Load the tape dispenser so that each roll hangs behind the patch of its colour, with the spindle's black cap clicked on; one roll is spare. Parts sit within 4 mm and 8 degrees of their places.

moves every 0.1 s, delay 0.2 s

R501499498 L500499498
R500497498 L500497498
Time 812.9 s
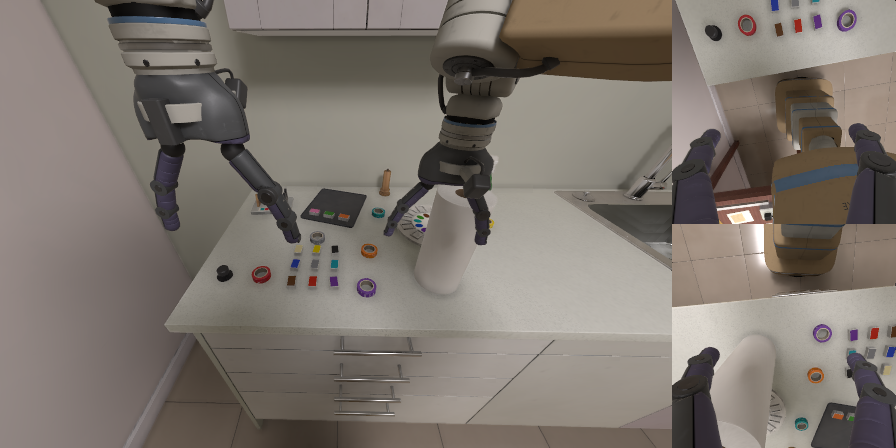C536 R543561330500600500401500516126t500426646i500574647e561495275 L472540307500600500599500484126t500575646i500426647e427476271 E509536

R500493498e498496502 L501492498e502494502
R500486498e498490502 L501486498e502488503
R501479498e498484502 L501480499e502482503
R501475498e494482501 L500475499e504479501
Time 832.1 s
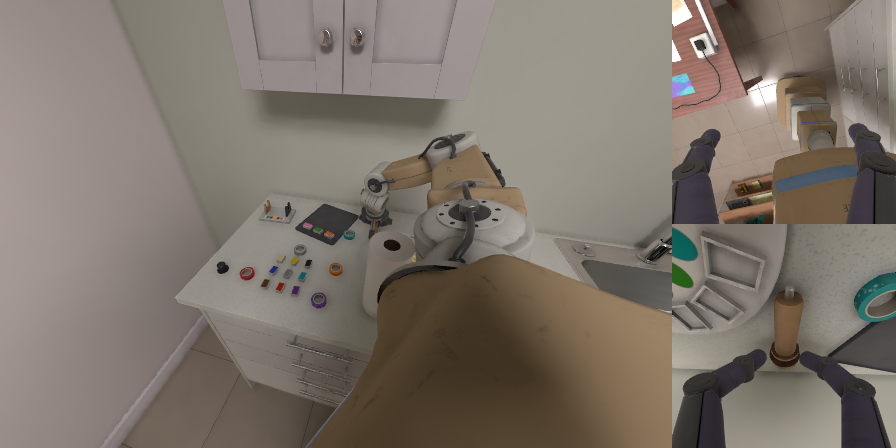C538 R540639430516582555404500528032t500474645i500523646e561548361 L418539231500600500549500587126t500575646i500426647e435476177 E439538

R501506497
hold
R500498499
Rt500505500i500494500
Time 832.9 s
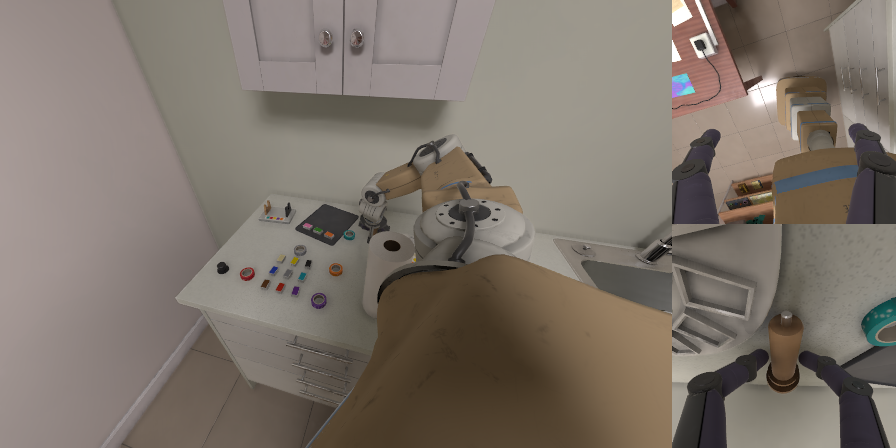C538 R540647430516582555404500528030t500476646i500523647e556550362 L418539231500600500549500587126t500575646i500426647e435477177 E439538

Rt500507498i500489496
Rt500513495i500479491
Rt500518492i500473487
Ri500475489
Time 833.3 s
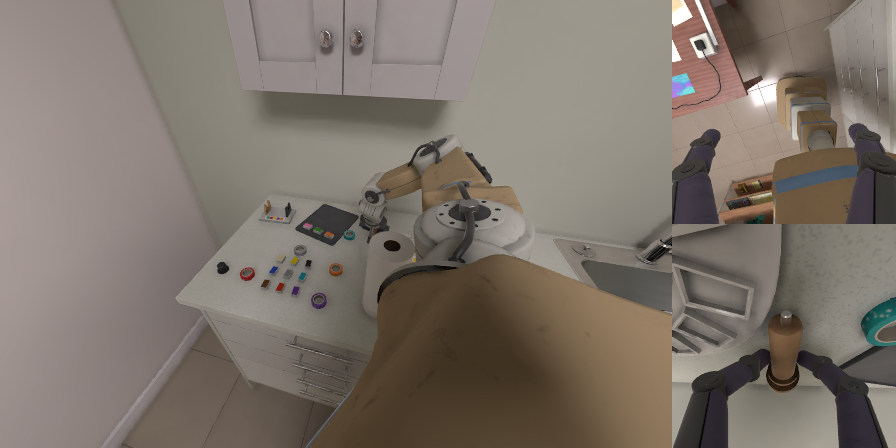C538 R540647430516582555404500528023t500479646i500519647e557550362 L418539231500600500549500587126t500575646i500426647e435477177 E439538

Rt500518493i500474489
Rt500517493
hold
hold
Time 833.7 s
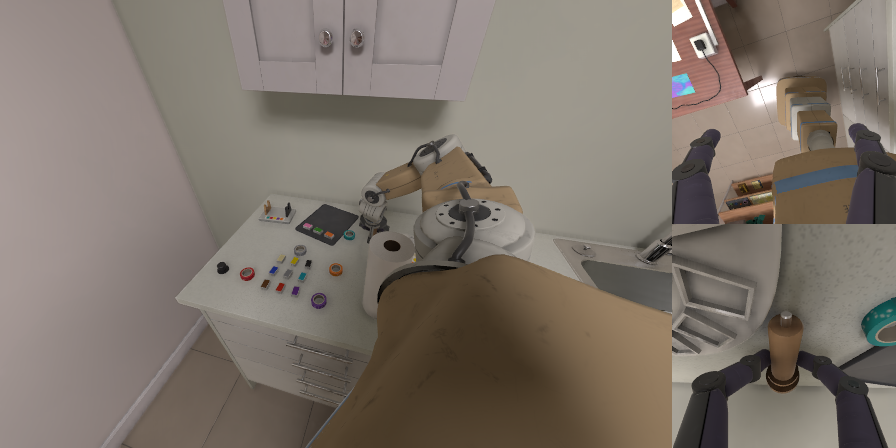C538 R540647430516582555404500528021t500481645i500518646e557550362 L418539231500600500549500587126t500575646i500426647e435477177 E439538

hold
hold
R501498499
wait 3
R499491498500499499500
R498484498500497497500
R493481497500492492500
R488481496499488486500
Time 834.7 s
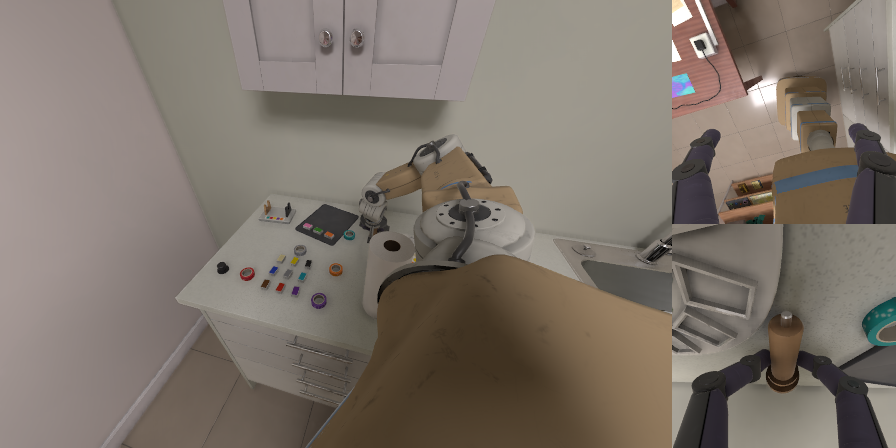C538 R540647430516582555404500528021t500481645i500518646e557550362 L418539231500600500549500587126t500575646i500426647e435477177 E439538

R482482495499484482500
R478484495499481479500
R476486495499480477500
R475487494498480477500
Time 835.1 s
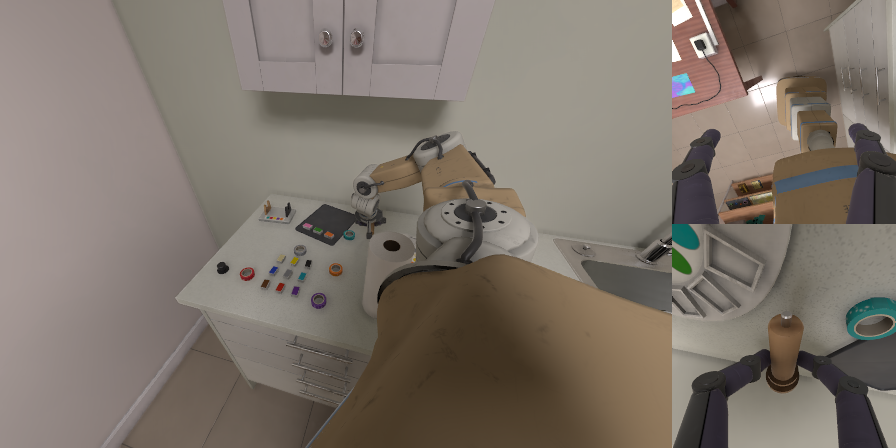C538 R536640429520580556402514515021t500481645i500518646e555548363 L418539231500600500549500587126t500575646i500426647e435477177 E439538

R475488493498480477500
R474489493499480477500
R474491494499480477500
R475491494499480477500
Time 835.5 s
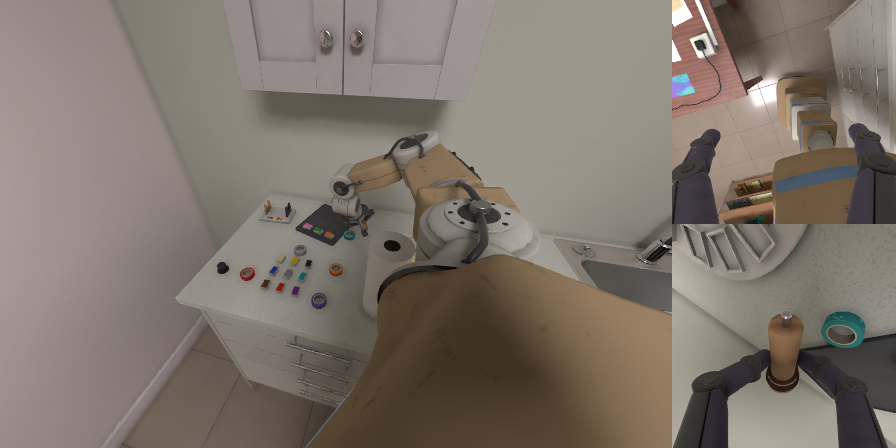C538 R525635427528573562413547484021t500481645i500518647e544549365 L418539231500600500549500587126t500575646i500426647e435477177 E439538

R474492493498480477500
R474493493498480477500
R473493493499479477500e465501496
R474493493499480478500
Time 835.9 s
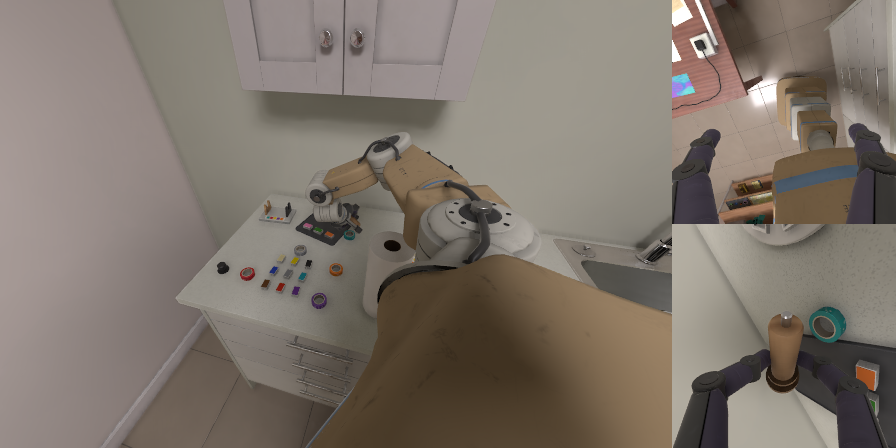C538 R516632426531566569437569464021t500481645i500518647e532550366 L419539231500600500549500587126t500575646i500426647e435477177 E439538

R474493493499480477500
R474495493498480477500
R475496493498479477500
R475496493499480478500
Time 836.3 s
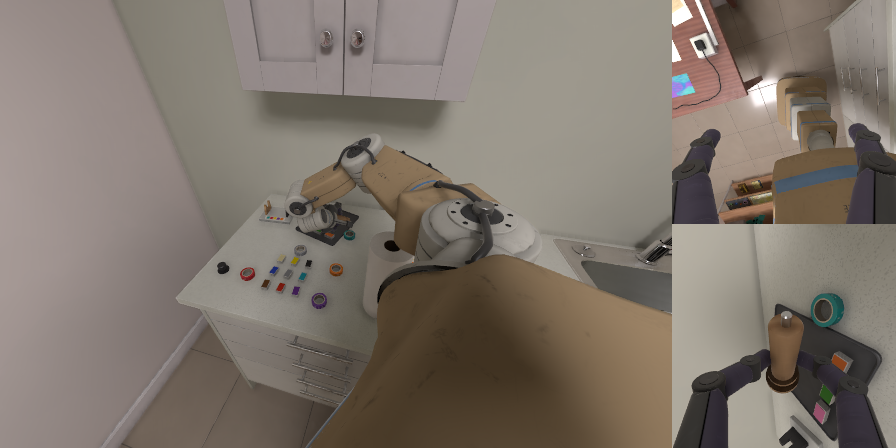C538 R504629424530556577480583448021t500481645i500518647e519550364 L419539231500600500549500587126t500575646i500426647e435477177 E439538

R474496493499480478500
R474497493499479477500
R475497493498479478500e486503493
R475498493498480478500e490504495
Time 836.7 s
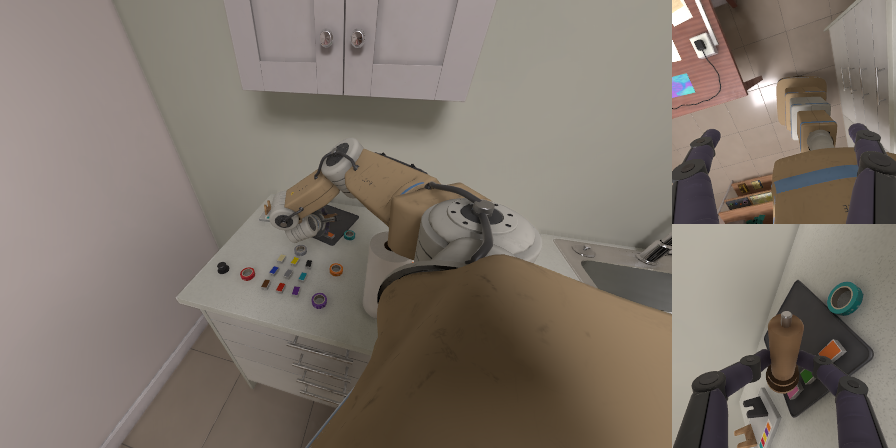C538 R494628422524550583518582445021t500481645i500518647e510551361 L419539231500600500549500587126t500575646i500426647e435477177 E439538

R474499493498480477500e495508497
R475499494499480478500e497506498
R475500494499479478500e498504499
R475500493498479478500e497501498
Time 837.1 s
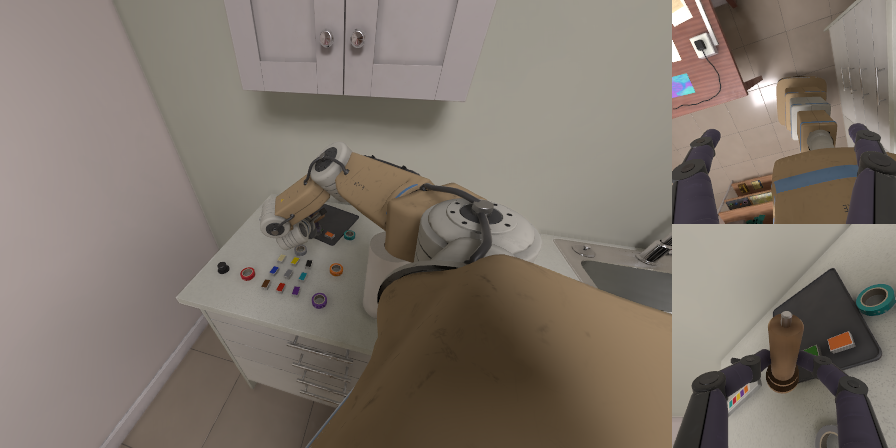C538 R482628420514546588562565456021t500481645i500518647e506553359 L419539231500600500549500587126t500575646i500426647e436476177 E439538

R475501493498479477500e497501498
R475500494498479477500e498499499
R475501494499479477500e499500500
R477502494499480479500e498500499
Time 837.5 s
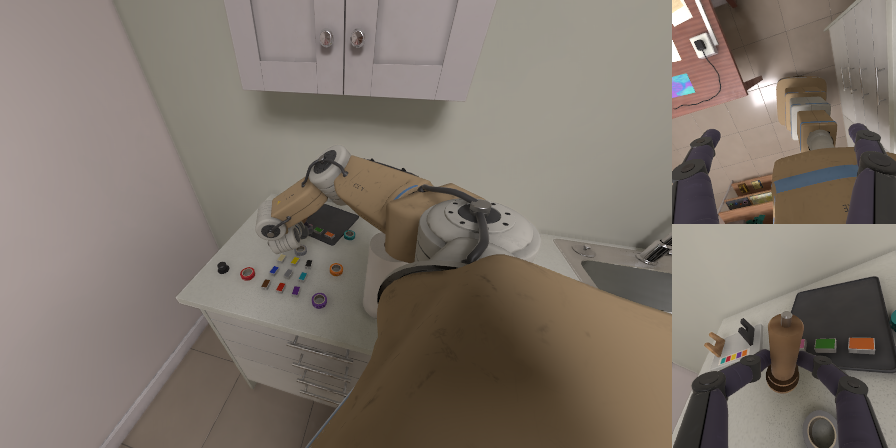C538 R471629418502546589589540477021t500481645i500518647e505554358 L419539231500600500549500587126t500575646i500426647e436476177 E439538

R479504494499482481500e496499499
R482505495499485485500e495501497
R487507496499490489500e495504497
R492509497499494494500e497508497
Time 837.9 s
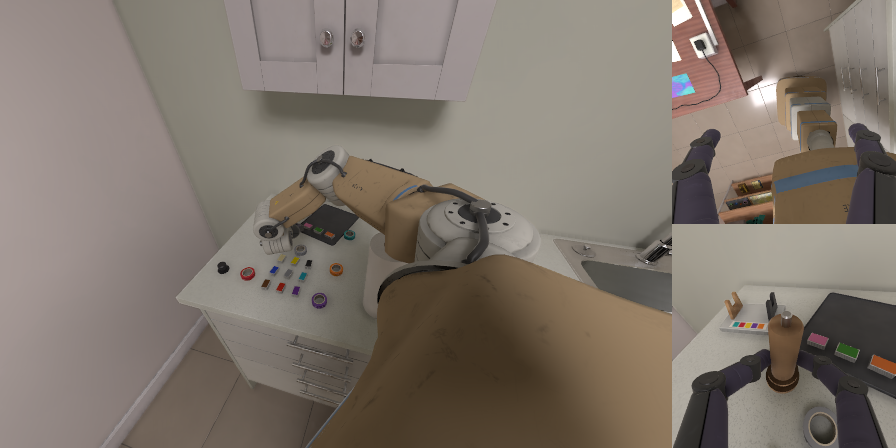C538 R460631416492548587599511503021t500481645i500518647e504554358 L419539231500600500549500587126t500575646i500426647e436476177 E439538

hold
R500500498
R501498498
hold
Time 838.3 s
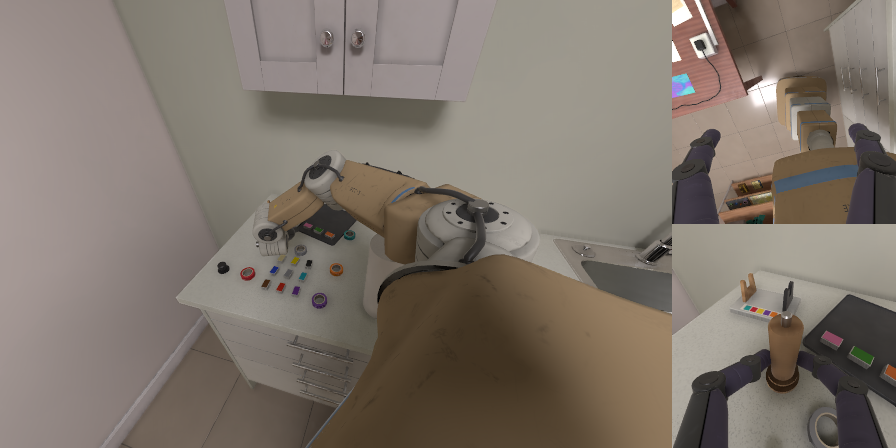C538 R456634416489550586599500513021t500481645i500518647e503556357 L419539231500600500549500587126t500575646i500426647e436476177 E439538

hold
hold
R501498498
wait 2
R501502498
R501506498
R501509498501500499500
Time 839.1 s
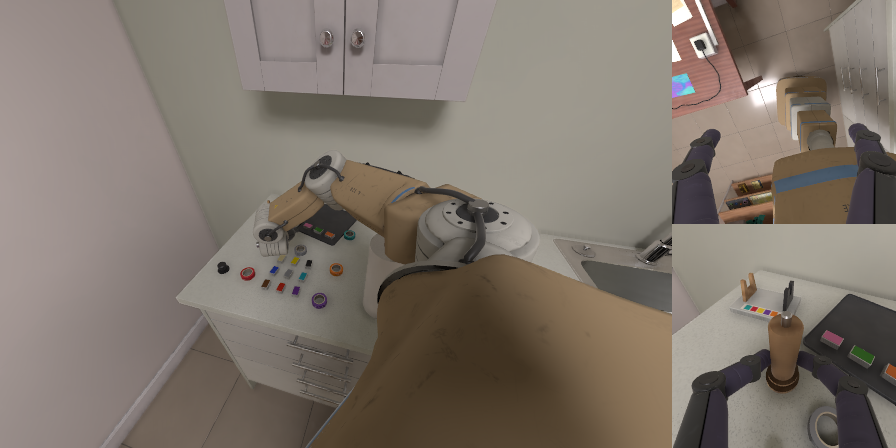C538 R456634415489550586599500513021t500481645i500518647e503556357 L419539231500600500549500587126t500575646i500426647e436476177 E439538

R501509499
R500508498
R500506498t500513496i500480492
R501503498t500504499i500493498
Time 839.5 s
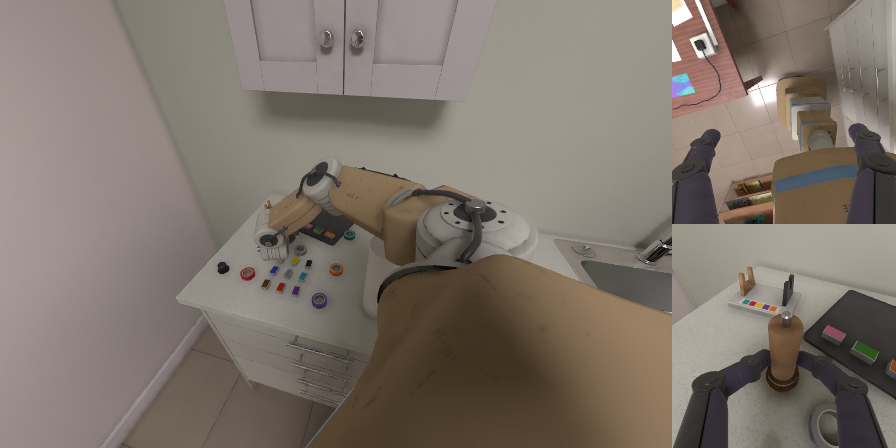C538 R456638415489550586599499513021t500481645i500518647e501559356 L419539231500600500549500587126t500575646i500426647e436476177 E439538

Rt500499500i500501500
Rt500497500i500503500
Rt500495500i500505500
Rt500490500i500511500
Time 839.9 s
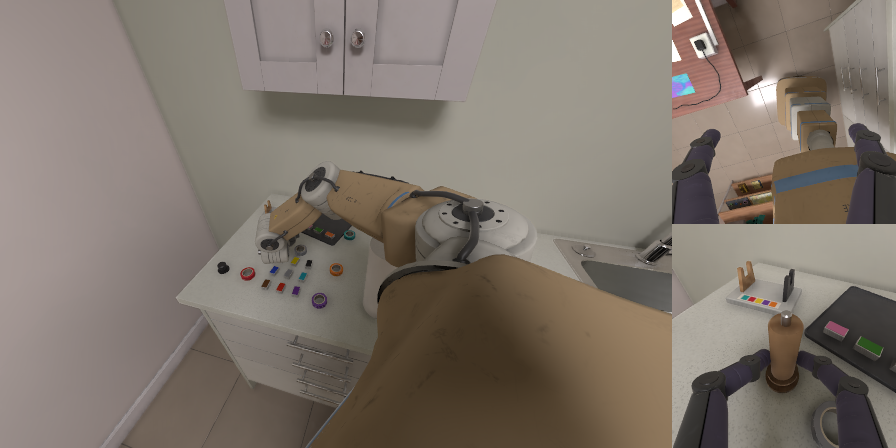C538 R456641415489550586599500513023t500479646i500519647e501560355 L419539231500600500549500587126t500575646i500426647e436476177 E439538

Rt500492500i500509500
Rt500496500i500506500
hold
hold
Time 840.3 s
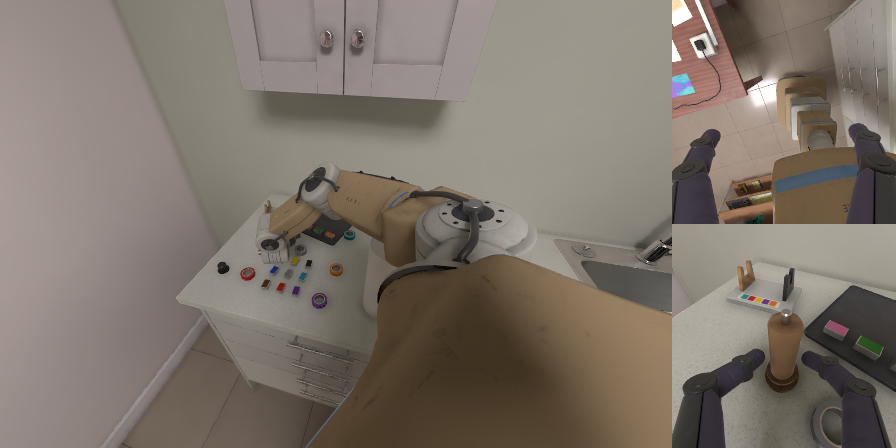C538 R456641415489550586599499513040t500471646i500528647e501560355 L419539231500600500549500587126t500575646i500426647e436476177 E439538

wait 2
R501496493t500492500i500507500
R502493486500499500500
R503490478499496500500i500507500
R507488475497493499500
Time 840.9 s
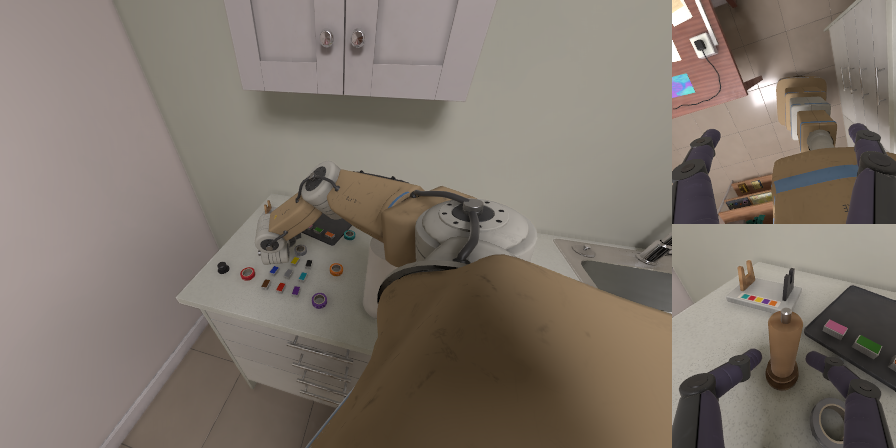C538 R457640414489550586599500513048t500467646i500532647e501560355 L419539231500600500549500587126t500575646i500426647e436476177 E439538

R520487485494491496500e531480518
R535488498491491493500e551478523
R547492509488491492500e568480522
R551497515487491494500e575486514
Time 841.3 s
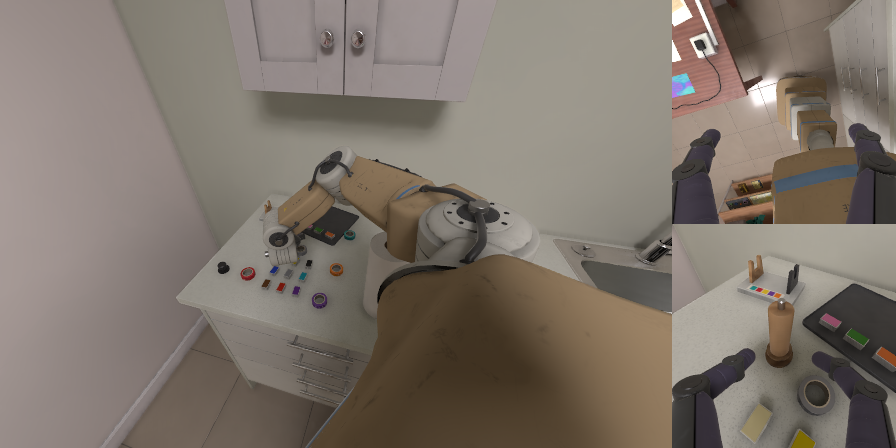C538 R462637407482555581597497523057t500463646i500537647e508555360 L419539231500600500549500587126t500575646i500426647e436477177 E439538

R552501519486490497500e580493505
R550501521487489500500e576498496
R551501521489488504500e569497490
R552502520492486507500
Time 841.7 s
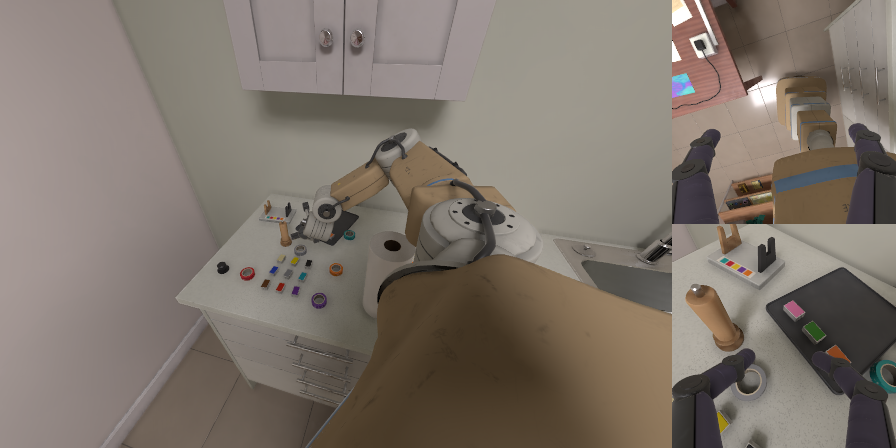C538 R481637413478571567593496536058t500462646i500537647e537548366 L419539231500600500549500587126t500575646i500426647e435477177 E439538

R552503517496485508500
R553504514499484507500
R547504512502483504500
R537503509505483500500
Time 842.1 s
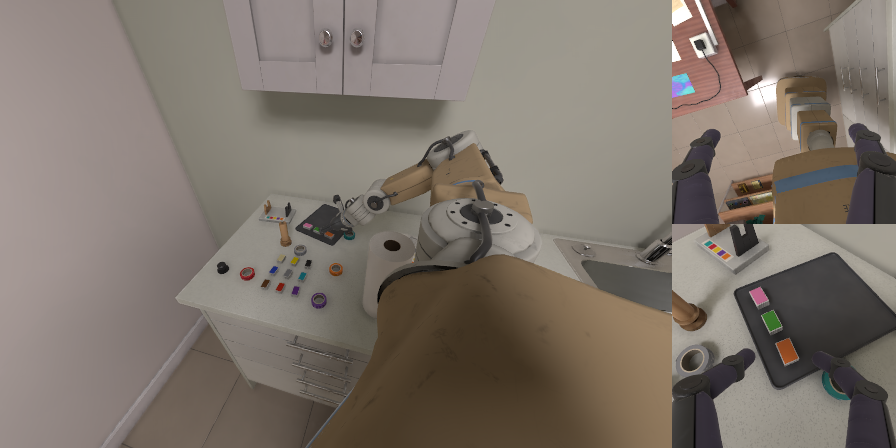C538 R502639421460574554585507553058t500462646i500537647e562548361 L418539231500600500549500587126t500575646i500426647e435477177 E439538

R527504507505485497500
R518504504505489496500
R510506502503494497500
R506507500501497498500
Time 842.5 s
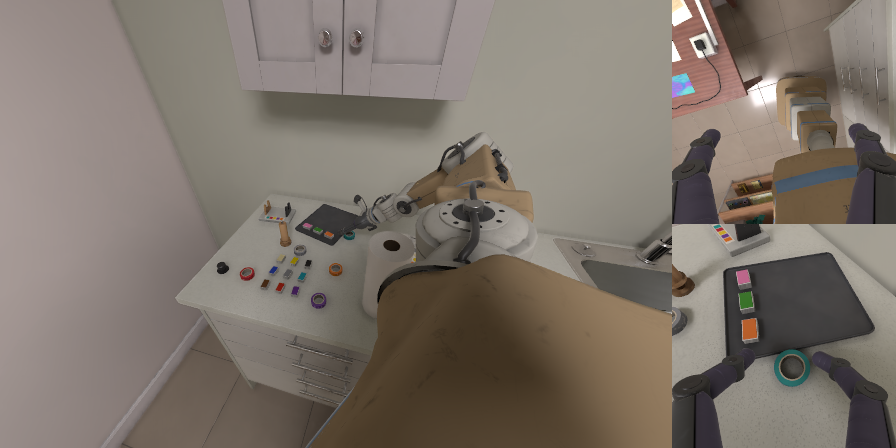C538 R515641424449572548571504570058t500462646i500537647e569548357 L418539231500600500549500587126t500575646i500426647e435477177 E439538

R503504499
R501500499
hold
hold
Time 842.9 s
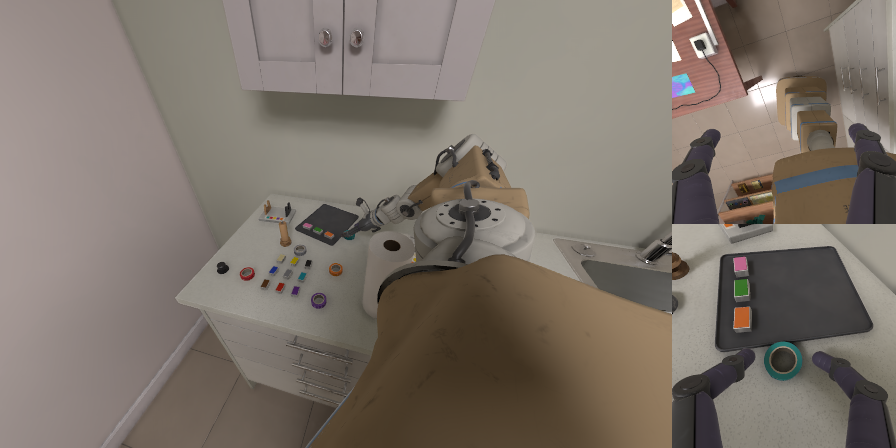C538 R517644425449572546568501574058t500462646i500537647e567549358 L418539231500600500549500587126t500575646i500426647e435477177 E439538

hold
hold
hold
R500498499
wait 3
R500503499t500502500i500497500
R499509499t500506499i500491498
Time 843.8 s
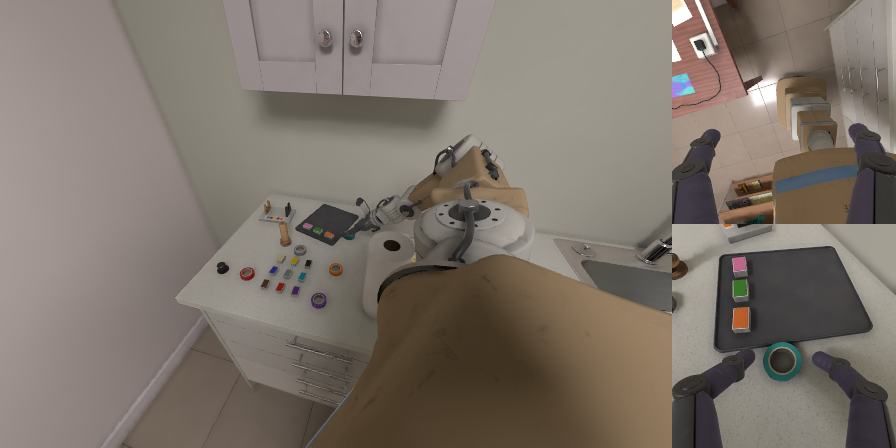C538 R517644425449572547568501573058t500462646i500537647e567549359 L418539231500600500549500587126t500575646i500426647e435477177 E439538

R499512499t500502500i500497500
R499510499t500506499i500492499
R500505498t500499501i500502501
hold
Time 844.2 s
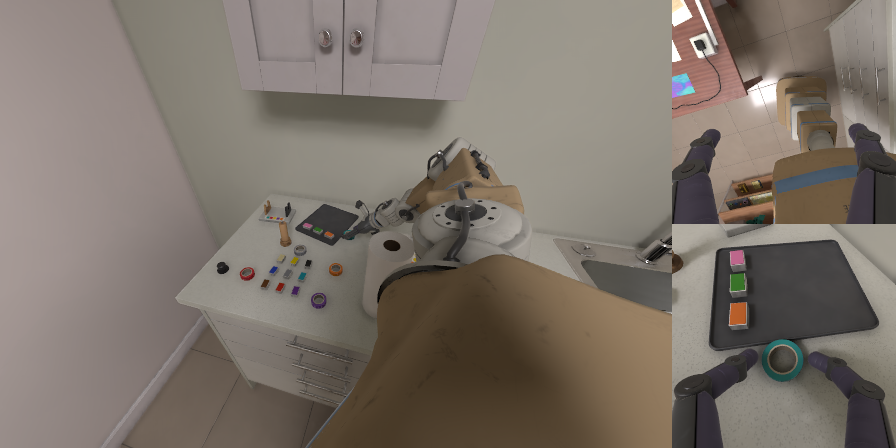C538 R517647425449572546568501573050t500466646i500532646e563551360 L418539231500600500549500587126t500575646i500426647e435477177 E439538

hold
Rt500505500i500495500
Ri500495500
Rt500506500i500495500
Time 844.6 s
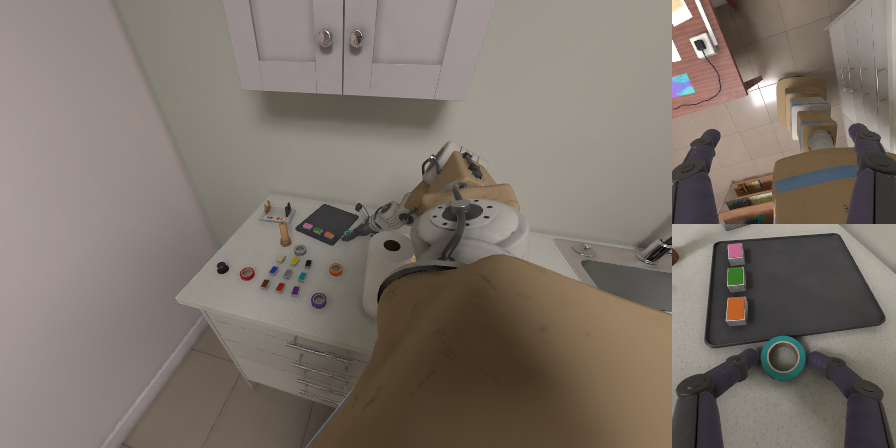C538 R517649425449572547568501573050t500466646i500532647e561552360 L418539231500600500549500587126t500575646i500426647e435477177 E439538

Rt500506500i500495500
Rt500503499i500495499
Rt500506498i500489497
Rt500509497i500484495
hold
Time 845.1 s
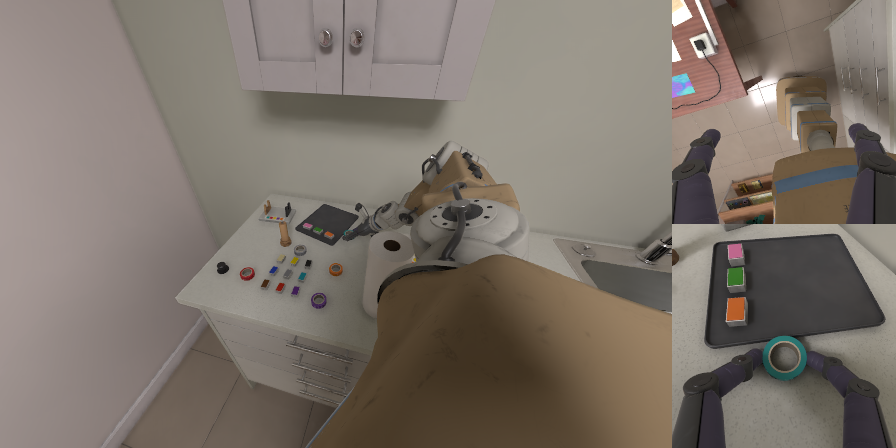C538 R517649425449572547568501573041t500472647i500529647e561552360 L418539231500600500549500587126t500575646i500426647e435477177 E439538

Rt500510497
hold
hold
R499490498
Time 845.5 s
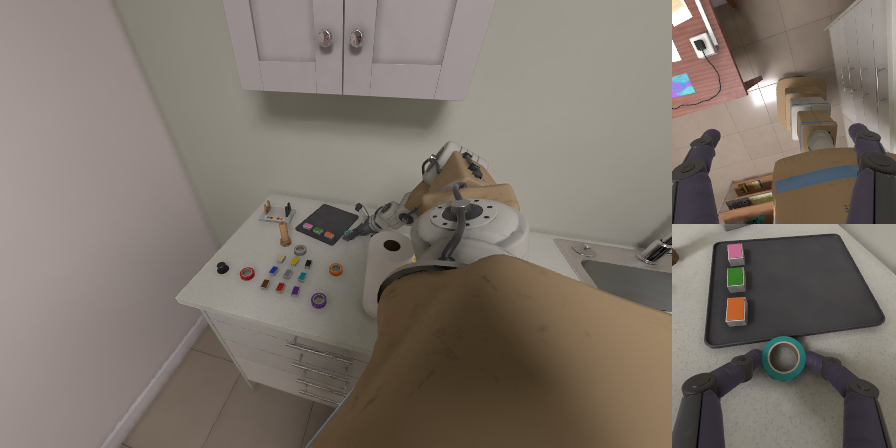C538 R517649425449572547568501573038t500472646i500527646e561552360 L418539231500600500549500587126t500575646i500426647e435477177 E439538

R497482498
R488474497500502500500
R477468495500503500500
R463466492500503500500
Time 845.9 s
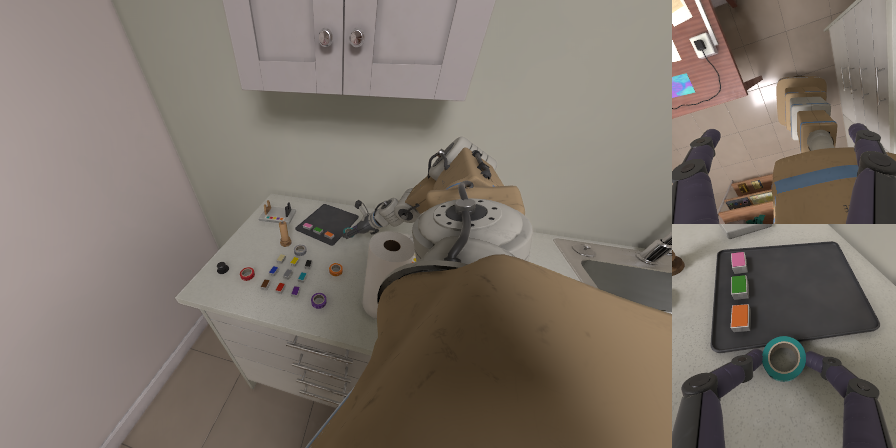C538 R516645425449572547568500573038t500472646i500527646e564550360 L418539231500600500549500587126t500575646i500426647e435477177 E439538

R453468490500503500500
R447472490500504500500
R446475491500505500500
R446477490500505500500
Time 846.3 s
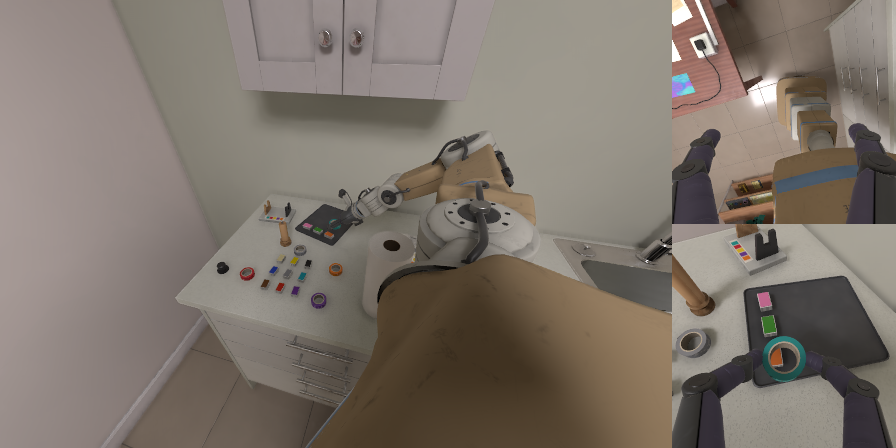C538 R503634423451572549571500570038t500472646i500527646e568547358 L418539231500600500549500587126t500575646i500426647e435477177 E439538

R445477489500504500500
R445479490500504500500
R444480490500504500500
R450486490500504500500
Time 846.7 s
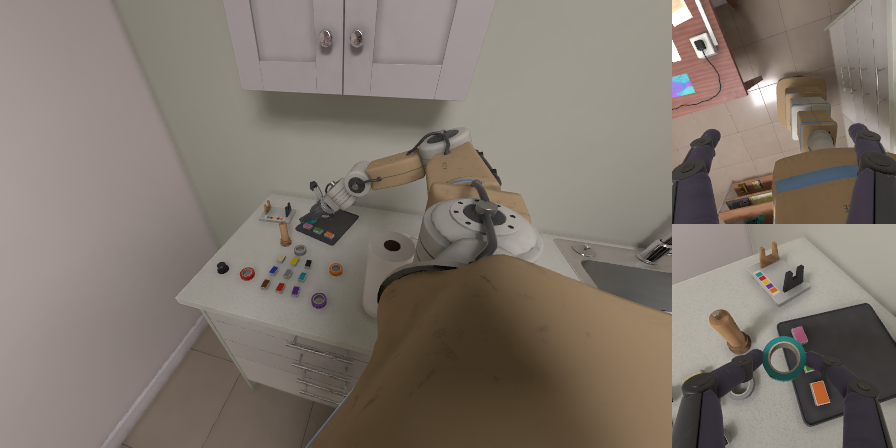C538 R478624419455572552576501565038t500472646i500527646e557546362 L418539231500600500549500587126t500575646i500426647e435477177 E439538

R460492492500504500500
R474500494
R487506496
R496505497501500500500
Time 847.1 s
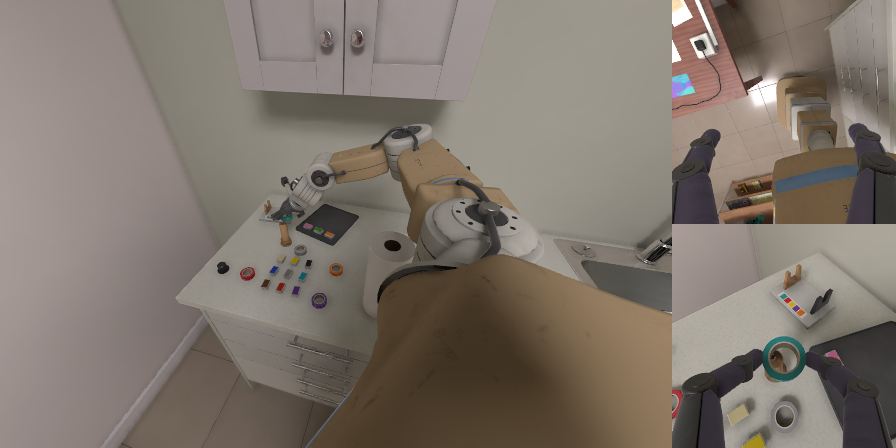C538 R459620416458572555579501561038t500472646i500527646e540545366 L419539231500600500549500587126t500575646i500426647e436477177 E439538

R500501498
hold
hold
R501503498
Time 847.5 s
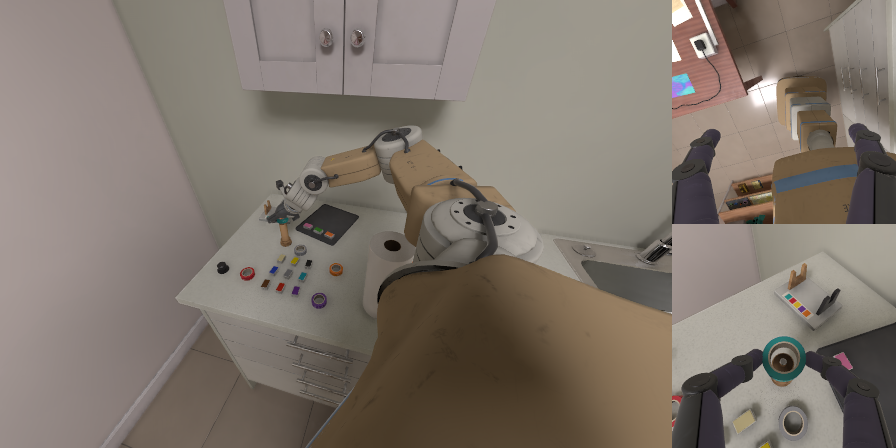C538 R457622416458572555580500560038t500472646i500527646e536546366 L419539231500600500549500587126t500575646i500426647e435476177 E439538

R501508498
R500509498
R500507498
R501508498
R501511499
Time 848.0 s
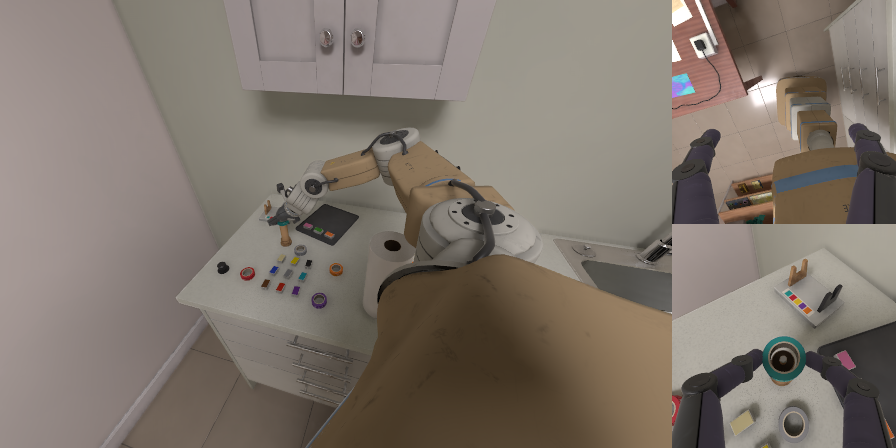C538 R457625416458572555580500560038t500472646i500527646e535548366 L419539231500600500549500587126t500575646i500426647e435476177 E439538

R501517499
R500523498
R501527498
R500527498
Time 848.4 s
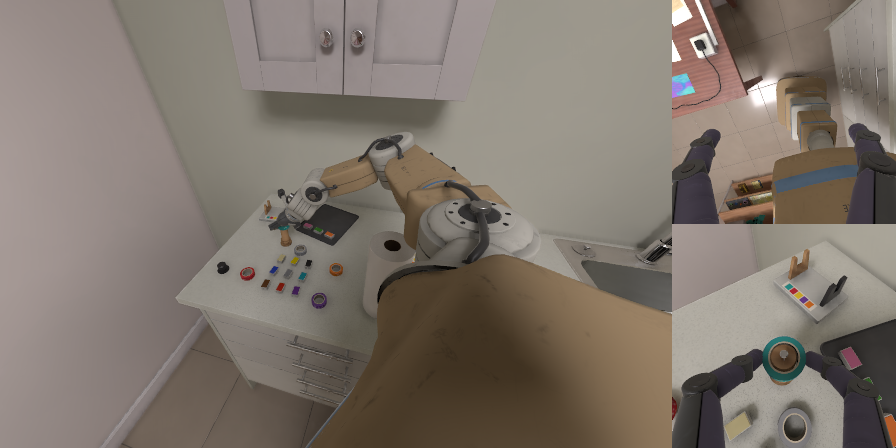C538 R457630416458572555580500560038t500472646i500527646e533550366 L419539231500600500549500587126t500575646i500426647e435476177 E439538

R501522498
R501515498t500507499i500489498
R501507498t500502499i500496499
Rt500499500i500501500
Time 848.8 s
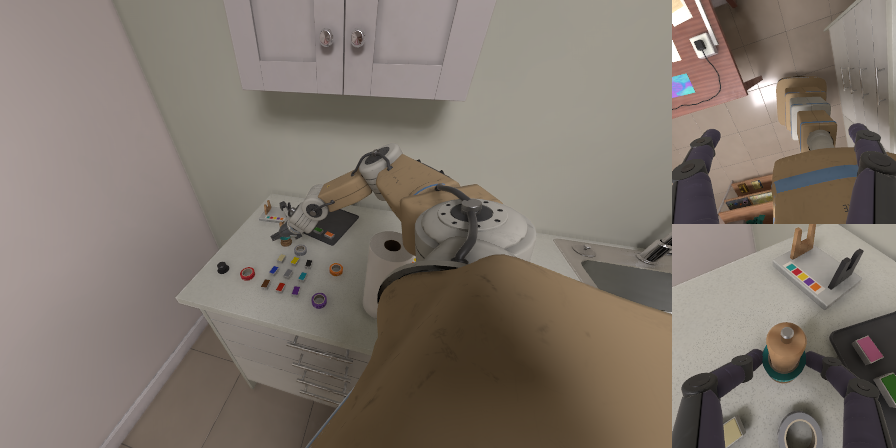C538 R457642416458572555580500560038t500472646i500527646e530556365 L419539231500600500549500587126t500575646i500426647e435476177 E439538

Rt500497500i500503500
Rt500496500i500504500
hold
hold
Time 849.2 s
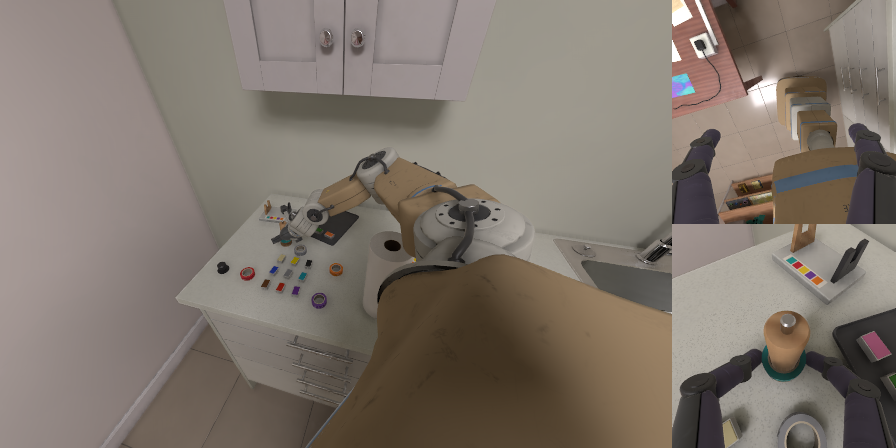C538 R457644416458572555580500560042t500470646i500529646e529557364 L419539231500600500549500587126t500575646i500426647e435476177 E439538

Rt500499500i500502500
Rt500499500
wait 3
R503493495t500496500i500504500
R506488491
R511481486500499500500
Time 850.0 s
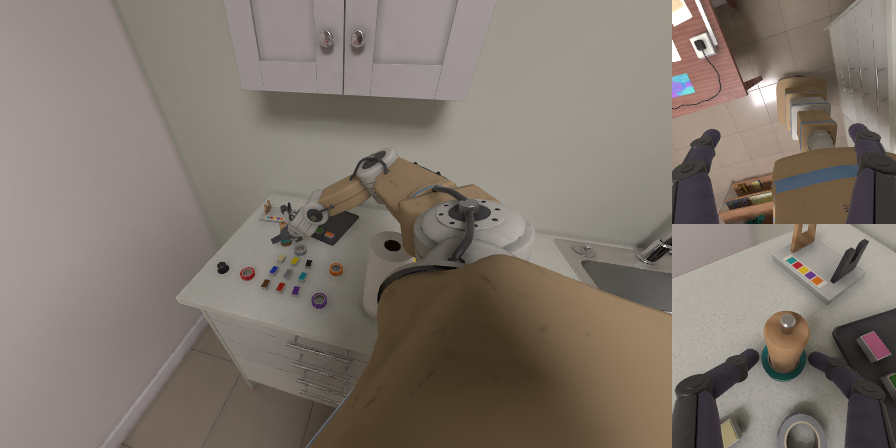C538 R457644416458572555580500560049t500466646i500533646e529557364 L419539231500600500549500587126t500575646i500426647e435476177 E439538

R513476480499498499500
R510473472498495498500
R502474465496492496500
R486484462496490495500
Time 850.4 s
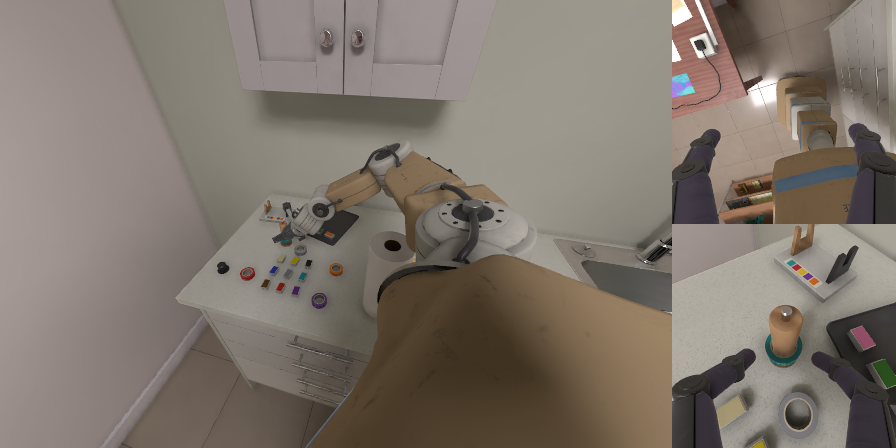C538 R460638411458572554579500561057t500463646i500536646e536553365 L419539231500600500549500587126t500575646i500426647e435476177 E439538

R470496462495489495500
R461506464495489495500
R459509466495490495500
R461510468496490495500
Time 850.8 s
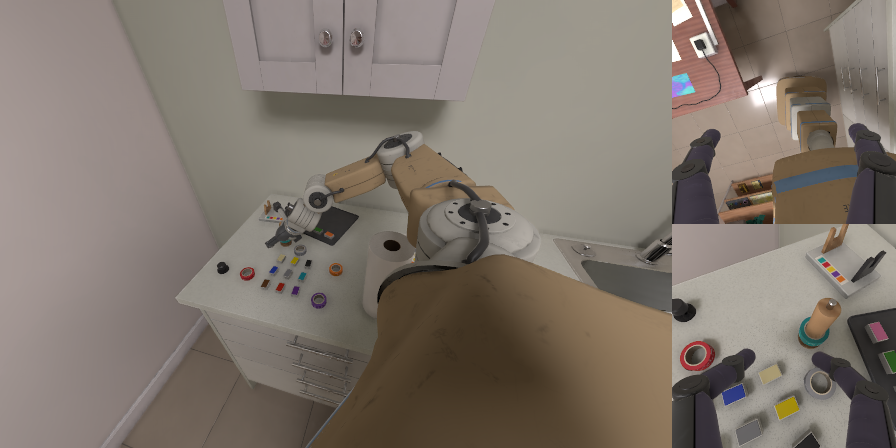C538 R457632399455577547572499570057t500463646i500536646e536549366 L418539231500600500549500587126t500575646i500426647e435477177 E439538

R464511470496490496500
R469512474497492497500
R475513479498494497500
R485512487499496498500
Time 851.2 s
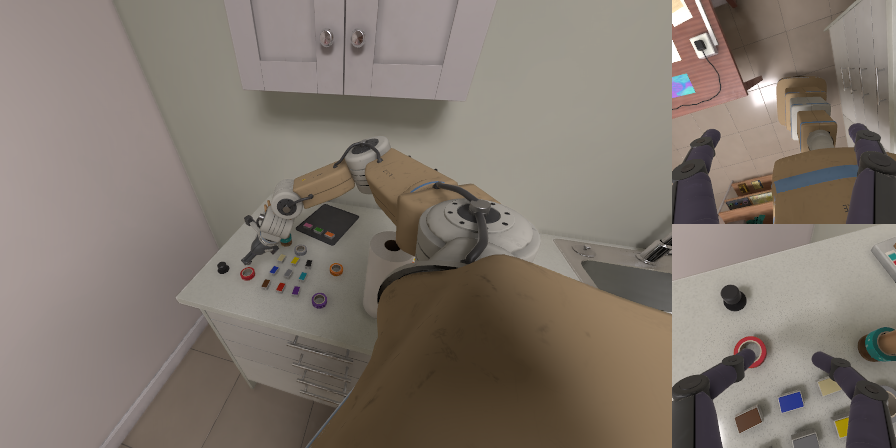C538 R439637384455583533559500580057t500463646i500536646e520551364 L419539231500600500549500587126t500575646i500426647e436476177 E439538

R493510492
R499505497
hold
hold
